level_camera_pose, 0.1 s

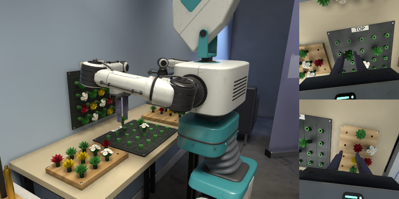R 78 380 1351, -1 100 -1, 52 1 85, 53. L -137 377 1057, 1 100 -1, 53 1 85, 37. Base. Camera 489, 0 25 97, 100 0 0
R520595588499600499552501585053 L466594514501600499553501585037 B500500500

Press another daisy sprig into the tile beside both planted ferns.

R524595600499600500552500585053 L466594524500600500553500585035
